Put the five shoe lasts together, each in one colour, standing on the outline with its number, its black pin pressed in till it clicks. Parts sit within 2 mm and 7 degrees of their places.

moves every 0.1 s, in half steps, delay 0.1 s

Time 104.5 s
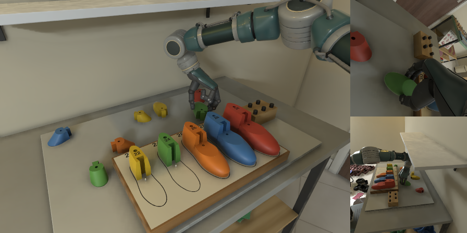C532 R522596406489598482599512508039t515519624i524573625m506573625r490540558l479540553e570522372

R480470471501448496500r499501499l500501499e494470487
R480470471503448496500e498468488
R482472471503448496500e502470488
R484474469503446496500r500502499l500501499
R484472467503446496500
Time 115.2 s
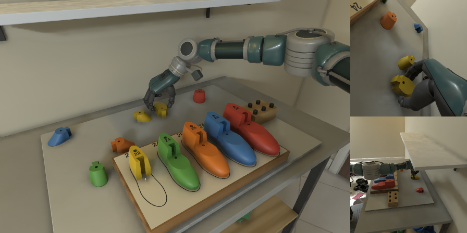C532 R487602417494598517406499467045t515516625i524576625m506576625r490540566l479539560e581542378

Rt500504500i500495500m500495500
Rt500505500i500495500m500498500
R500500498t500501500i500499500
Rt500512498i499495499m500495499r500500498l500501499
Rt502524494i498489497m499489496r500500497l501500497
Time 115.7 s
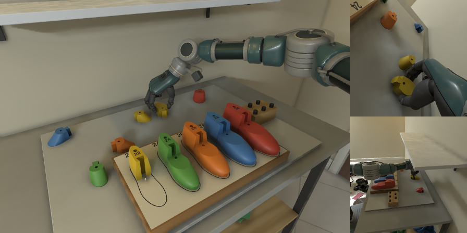C532 R487602417493598517406499467038t515518625i524571626m506572625r490540566l479539560e581542378

Rt503533490i498485496m499485495r500500497l501500497
Rr500500497l501501497
R501496496t503532490i499483495m500484494r500500497l501501497
R499486490500506498500r500500497
R501474482500514498500r500500497l500500498
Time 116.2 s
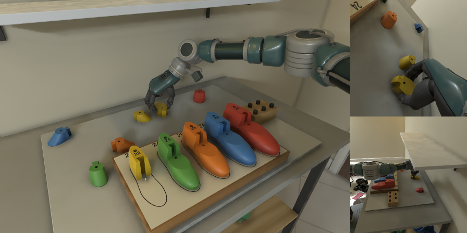C532 R487602417494598517406500467035t515521624i524570625m506571625r490540561l479540555e581542378

R500470472502522498500
R499472465503530496500r500501497l500500498e517454496
R498476461501534496500e509446493
R496480459500536498500e503444490
R498484459500536498500r499501499l500501499
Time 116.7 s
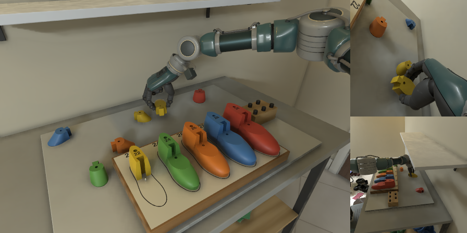C532 R487596409501598518400503492035t515521624i525570625m507571625r490541557l479540552e585531377

R499484462498534498500e497458490
R499484462498534498500e495470491
R498484461499536496500r500501499l500501499e493480493
R498482459501536496500e491484495
R498482459500538498500e487480492
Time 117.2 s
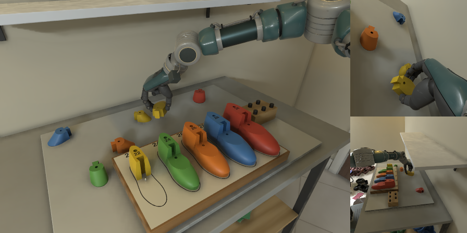C532 R487592399509598516403505524035t515521624i525570625m507571625r490542556l478541551e585520374

R498482455498542498500e483486493
R497480451497544495500e475486492
R498478447497548495500
R498476443499552496500
R498476441498554498500
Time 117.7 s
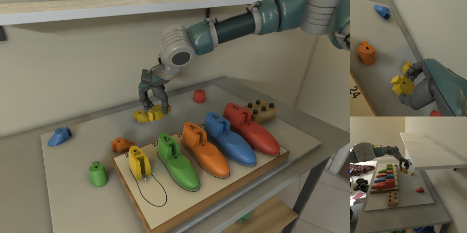C532 R487587387518598509421509560035t515521624i525570625m507571625r490542556l478542551e579515372

R498476441496554497500
R498480443494554497500e449472472
R498480443496554497500e450472469
R500480443496552497500e452478471
R500480443494552497500e456482471
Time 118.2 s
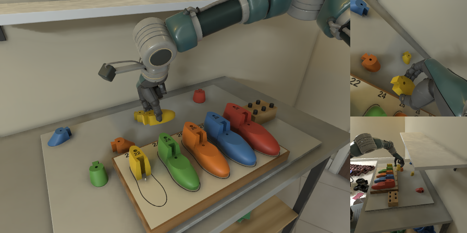C532 R486581371521598496460512591035t515521624i525570625m507571625r490542556l478542551e567506365

R500482443494554499500
R500484443496554499500
R502486444496552499500
R502488444494552499500
R502492444494552499500e467494477
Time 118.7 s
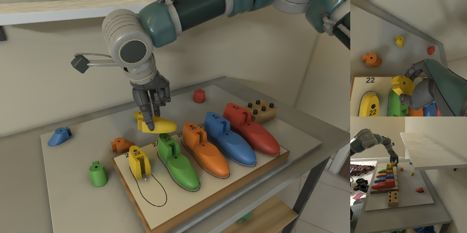C532 R487577356516597482508517598035t515521624i525570625m507571625r490542556l478542551e556502358

R500496441496552501500
R500498441496552501500
R502500444496552501500
R504502444496554501500
R502502442495552503500e482496483
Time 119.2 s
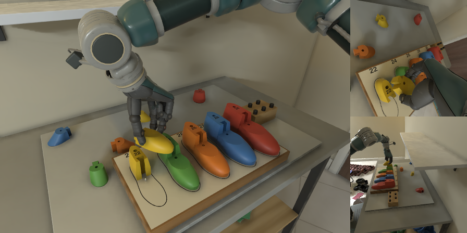C532 R486577341504596473553521582035t515521624i525570625m507571625r490542556l478542551e549501353

R502504446497550504500e485486478
R501504450497546504500e489488480
R502508460498536502500t504532490r500501500
R502512474498524502500
R502508486
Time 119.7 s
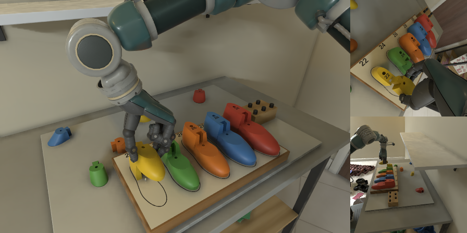C532 R486578329490596473581524554035t516521624i525570625m507571625r490543556l478542551e545499348

hold
R500498498500500500500
hold
R500500498
R502502500498498498500
R504502503496498497500
